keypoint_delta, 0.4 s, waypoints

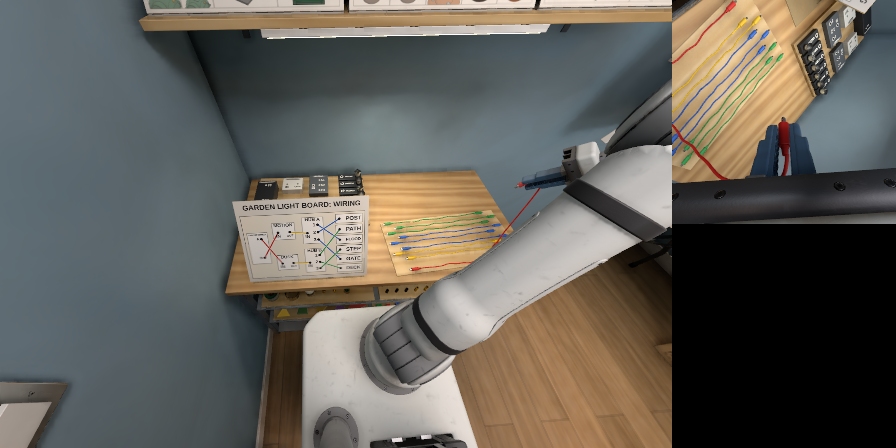R 490 393 421, -52 74 42, -69 -66 30, 10. Base. Camera 772, 0 80 59, 100 0 0

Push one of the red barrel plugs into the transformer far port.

R393460541481473523492486505 B500500500
